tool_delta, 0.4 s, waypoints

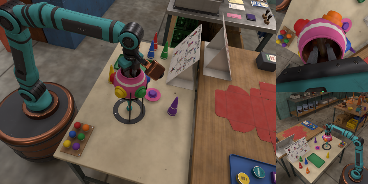R -1 630 620, 0 100 0, 77 0 63, 29. Base. Camera 928, 4 77 64, 100 -6 0

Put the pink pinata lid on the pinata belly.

R500500473500500500500
